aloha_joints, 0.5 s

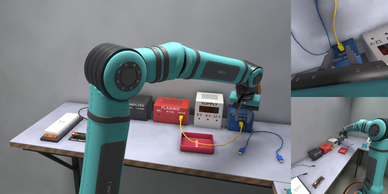R joints 28 4 100 10 58 -32, 698 -297 83, 34 0 -94, -1 100 -1, 36. Camera -344 -370 543, 83 42 -36, 45 -89 0
[0.485, 0.075, 1.748, 0.182, 1.015, -0.567, 0.33]

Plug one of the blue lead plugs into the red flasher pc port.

[0.414, 0.038, 1.767, -0.162, 1.032, 0.480, 0.33]
